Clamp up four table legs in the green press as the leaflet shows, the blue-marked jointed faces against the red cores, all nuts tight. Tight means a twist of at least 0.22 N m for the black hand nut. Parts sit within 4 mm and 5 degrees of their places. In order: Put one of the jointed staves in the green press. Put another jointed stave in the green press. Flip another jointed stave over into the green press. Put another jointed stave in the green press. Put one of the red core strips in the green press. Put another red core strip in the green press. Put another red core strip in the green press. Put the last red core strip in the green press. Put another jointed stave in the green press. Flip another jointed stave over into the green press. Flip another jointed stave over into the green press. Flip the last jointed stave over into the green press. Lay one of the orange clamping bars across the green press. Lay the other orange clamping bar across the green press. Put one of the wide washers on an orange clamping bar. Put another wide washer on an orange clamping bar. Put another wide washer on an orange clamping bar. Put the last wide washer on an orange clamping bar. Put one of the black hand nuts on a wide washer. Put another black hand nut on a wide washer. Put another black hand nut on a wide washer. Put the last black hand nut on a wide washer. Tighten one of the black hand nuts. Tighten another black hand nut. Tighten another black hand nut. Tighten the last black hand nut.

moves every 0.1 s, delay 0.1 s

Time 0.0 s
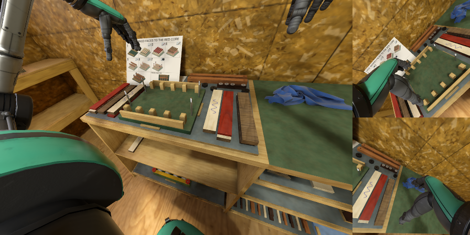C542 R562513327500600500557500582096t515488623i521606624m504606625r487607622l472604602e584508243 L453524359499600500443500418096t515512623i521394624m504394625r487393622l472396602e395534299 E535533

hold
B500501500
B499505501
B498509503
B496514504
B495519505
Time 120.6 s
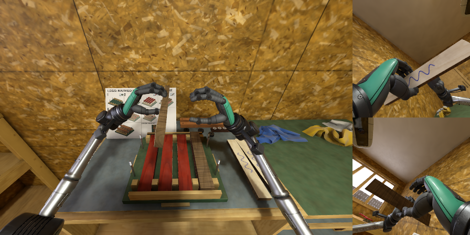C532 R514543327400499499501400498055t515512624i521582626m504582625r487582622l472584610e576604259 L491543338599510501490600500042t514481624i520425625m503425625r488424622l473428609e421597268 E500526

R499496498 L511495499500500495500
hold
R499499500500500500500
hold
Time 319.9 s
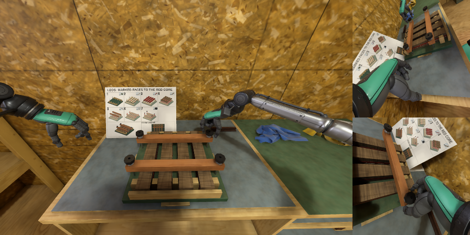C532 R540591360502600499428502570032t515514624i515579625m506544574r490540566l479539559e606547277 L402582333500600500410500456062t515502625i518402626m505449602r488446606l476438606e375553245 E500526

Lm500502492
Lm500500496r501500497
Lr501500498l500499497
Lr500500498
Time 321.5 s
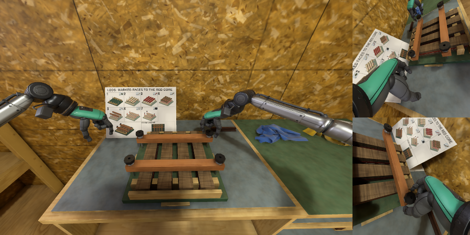C532 R540590360502600499428502570032t515514624i515579625m506544574r490540566l479539559e606547277 L425582344499600500417499444041t515494625i515420626m506457574r490460566l479461559e380558255 E500526

L548502521500491500500t500497500i501506500
L547502521500491500500t501485498i502519496m500500498r500500498l500500498
L546501521501491500500t500498500i500499500m501500500r499500500l500500501
L542501519501492500500t500499500i499493501m500500501r500500501l500500501e522501523
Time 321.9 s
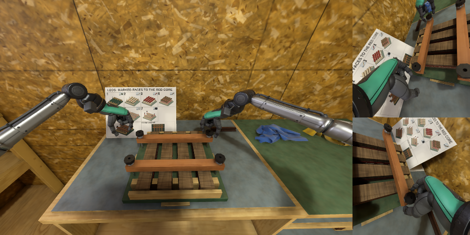C532 R540590360502600499428502570032t515514624i515579625m506544574r490540566l479539559e606547277 L445583352499600499425499434021t515481624i516433624m506457573r490460565l479461558e389562267 E500526

L532505514501494500500m500500501r500500501
L520507508
L509507503
L502502501500499499500
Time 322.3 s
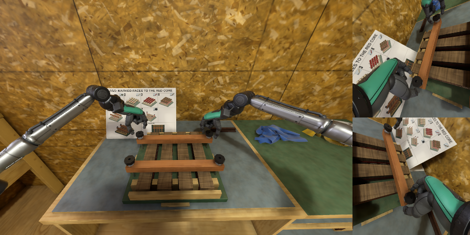C532 R540591360502600499428502570032t515514624i515579625m506544574r490540566l479539559e606547277 L457586358499600500430499429029t515483624i515423626m506457574r490460566l479461560e396564275 E500526

hold
hold
hold
Rt500503500i500497500 L500506500
R502500500t500511499i501489499m500500498r500500498l500500499 L500513500
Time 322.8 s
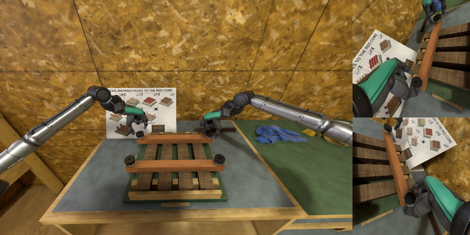C532 R540591360502600499428502570032t515514624i515579625m506544574r490540566l479539559e606547277 L457587358500600500430500428029t515483624i515423626m506457574r490460566l479461560e396564275 E500526

R512500500500498500500t500504500i500497500m500499500r499500500l501500500 L499517499
R522500500500497501500t500498500i500502500m500500501r500500501 L498515498
R526499498500496501500i500504500m500500501r500500501l500500501 L496509495
R524499495500496500500i500499500 L494503491
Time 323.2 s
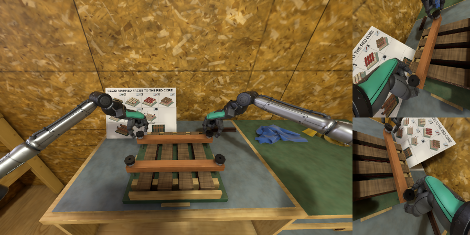C532 R545591360502600500426502568029t515518624i515581625m506543574r490540566l479539559e609548274 L456593358500600500430500428029t515483624i515423626m506457574r490460566l479461560e396567272 E500526

R519499489500495500500i500495500 L498499485500499500500
R512499484500495500500i501493500 L503499481500498500500
R503500481500495500500i501492500 L502499479499497500500i501505499
R495499481500495500500i502493500 L495499479i501507499
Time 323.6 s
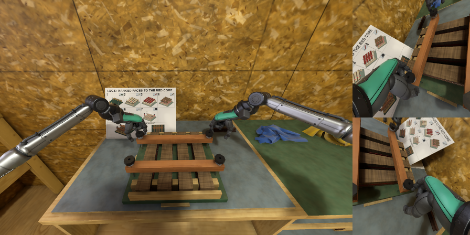C532 R552591357502600500423501564031t515516624i513581625m506544574r490540566l478539560e612548270 L456593353500600500431500427032t515483624i514417626m506457574r490460566l479461560e392567269 E500526

R487500483499495500500 L488500482500498500500i501508499
R481500487499495500500 L482500488500497500500i501508500
R478501495499495500500i501503501 L480500497i500507500
R479502503500495500500i501505501e491497512 L481500506499497500500
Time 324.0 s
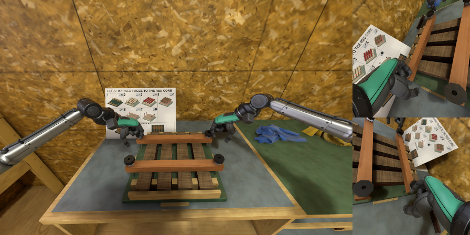C532 R549591352502600500419501559026t515516624i515571625m506543574r490540566l478539560e613548269 L452593346500600500434500425029t515484624i516424625m506457574r490460566l479461560e387566264 E500526

R482502511500495500500i500507501e488498515 L486501514499497500500i499501500
R487501517500495500500i499508501 L490501518500497500500i499498500
R494501520500495501500i499507500 L497502521500497500500i499495500
R503501521500496501500i498507500 L504502521500497500500i499492500
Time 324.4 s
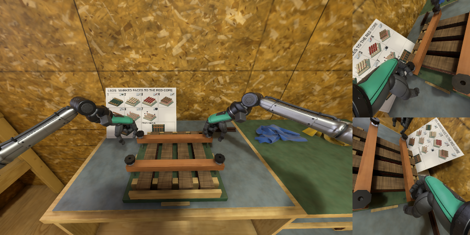C532 R542591354502600500415501553027t515516624i517574626m506543574r490540566l478539560e609548274 L447592350500600500436500423025t515484624i516431625m506457574r490460566l479461560e387565264 E500526

R512501519500496500500 L512502518499497500500i498490501
R517500515500496500500 L519501512i499489501
R519499508501496501500i499498499 L522500503500498501500i499492501e508499509
R520499501501496501500i500496499 L521499494501497501500i500495500
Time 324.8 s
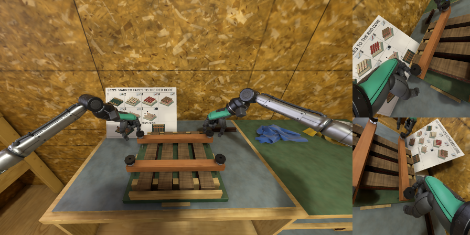C532 R545591361501600500412501548032t515516624i515583626m506543574r490540566l478539560e605549277 L450593356501600499440500420029t515483624i514423625m506457574r490460566l479461560e392566269 E500526

R518498493501496500500i500495500 L518498486i501498500
R515499487500496500500i501494500 L513500482500498500500i501501500
R508499483500495500500i501493500 L505500480500498500500i501503500
R499500481500495500500i502493500 L499500479500497500500i502506500
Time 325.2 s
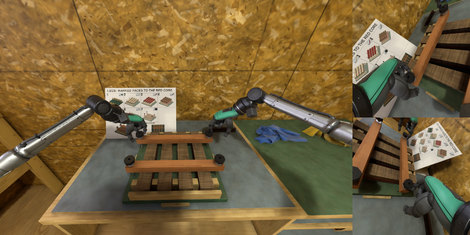C532 R552591360501600501410500543031t515516624i513581625m506543574r490540566l478539560e607549275 L456593353500600500442500418033t515484624i514415625m506457574r490460566l479461560e392567269 E500526

R491500481500495500500 L491499481i502508500
R485500484499495500500 L485499486499498500500i501510500
R480500491499495500500i501503501 L481500495499497499500i500509500
R478501498500495500500i501505501 L481500504500497499500
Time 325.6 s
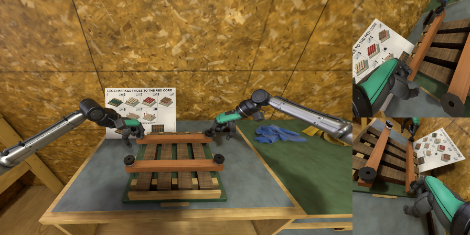C532 R551591354500600501407500538026t515516624i515572625m506543574r490540566l478539560e610550272 L454593346500600500445500416030t515484624i516422625m506457574r490460566l479461560e387566264 E500526

R480502506500495500500i500507501 L483500512500497500500i499502500
R484501513500496500500i500506500 L487501517500497500500i498498500
R490500518500496500500i499506500e483498517 L494502520499497500500i498496500
R497500521500496500500i498506500e484498514 L501502522500497500500i498493500
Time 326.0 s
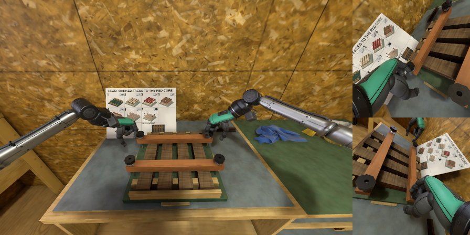C532 R544591355500600501405500531027t515516624i517574626m506543574r490540566l478539560e606551277 L448593349501600500448500414025t515483624i516430625m506457574r490460566l479461560e386565263 E500526

R506500521500496501500e485498513 L509501520500497501500i498491501
R513500519500496501500 L517501515i499490501
R517500513501496500500i499498500 L521500507500498500500i500491500
R519500506501496500500i499496499 L522499497500498500500
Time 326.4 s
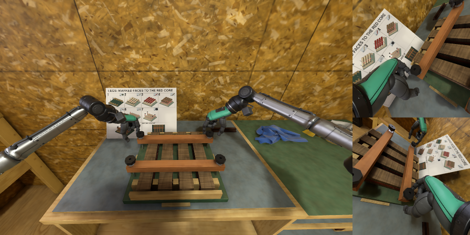C532 R545591362499600501403499525032t515516624i515582626m506543574r490540566l478539560e600550282 L450594355500600500452500412028t515483624i514424626m506457574r490460566l479461560e391566267 E500526

R519499498501496500500i500495499 L519499489500498500500
R518499492500495500500i501495500 L515499484500498500500i501501500
R512499486500495500500i502493500 L509500481500497500500i501504500
R504499482500496500500 L502500479i501507500
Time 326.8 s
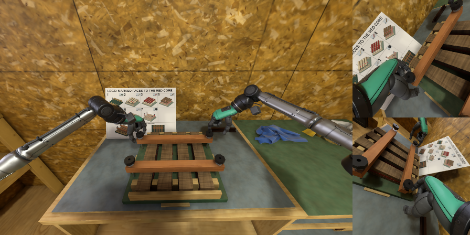C532 R552592363500600502402499520031t515516624i513581625m506543574r490540566l478539560e600550281 L457594353500600500455500411033t515483624i514415625m506457574r490460566l479461560e392567269 E500526

R495500479500497500500i502496500 L494499480500498500500i501508500
R488500479 L487499484500497500500i501510500
R482500485i501503501 L482499492500497500500i500509500
R479500492i500505501 L480500501500497500500
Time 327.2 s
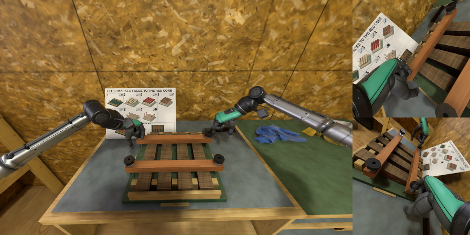C532 R552592356499600502401499516026t515516624i515571625m506543574r490540566l478539560e605551277 L456593346500600500458500409030t515484624i516421625m506457574r490460566l479461560e388567264 E500526

R478500501i500506501 L482501510
R481501509i499507500e489497511 L485501516
R487500516i499507500 L490501520i499496501
R494500519i499506500 L497501522i499493501
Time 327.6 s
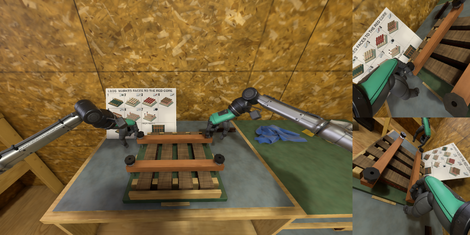C532 R544592356499600502401499515027t515516624i516574625m506543574r490540566l478539560e603551280 L449593348500600500460501408025t515484624i516431625m506457574r490460566l479461560e386566263 E500526

R499500515i498504500 L506501521i499490501
Ri498500500 L515501517i499489501e513500517
Ri499498500 L520500509i499490500
Ri500497500 L521498500i500494500
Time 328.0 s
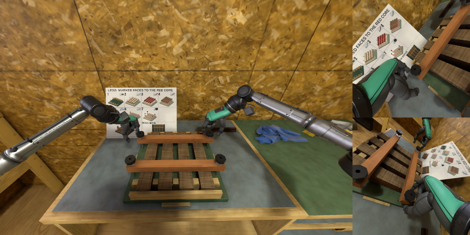C532 R543591360499600502401499516031t515516624i515581625m506543574r490540566l478539560e600550282 L450593355500600500461500408028t515483624i514424626m506457574r490460566l479461560e391566267 E500526

Ri501496500 L514498497
Li501501500
Ri501495500 Li501503500
Ri501494500 Li501504500
